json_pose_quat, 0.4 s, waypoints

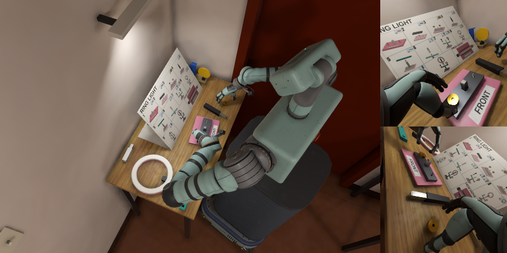R 375 -225 43, 0 0 -100, 66 75 0, 76, tips 13 -5 104, 20 84 105, 6 83 105. L 328 45 72, 3 -42 -91, -100 -7 0, 40, tips 13 -13 105, 20 -66 105, 5 -66 105. Base. Camera -49 609 1364, 31 -38 -87, -77 -64 1
{"right": {"position": [0.375, -0.225, 0.043], "rotation": [0.000, 0.355, 0.935, 0.000], "gripper": 0.076, "thumb": [0.013, -0.005, 0.104], "index": [0.020, 0.084, 0.105], "middle": [0.006, 0.083, 0.105]}, "left": {"position": [0.328, 0.045, 0.072], "rotation": [0.147, 0.715, -0.665, 0.159], "gripper": 0.040, "thumb": [0.013, -0.013, 0.105], "index": [0.020, -0.066, 0.105], "middle": [0.005, -0.066, 0.105]}, "base": [0.000, 0.000, 0.000]}

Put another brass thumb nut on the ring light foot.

{"right": {"position": [0.375, -0.223, 0.031], "gripper": 0.063, "thumb": [0.013, 0.004, 0.104], "index": [0.020, 0.075, 0.105], "middle": [0.006, 0.074, 0.105]}, "left": {"thumb": [0.012, -0.013, 0.104], "index": [0.020, -0.065, 0.105], "middle": [0.006, -0.065, 0.106]}}
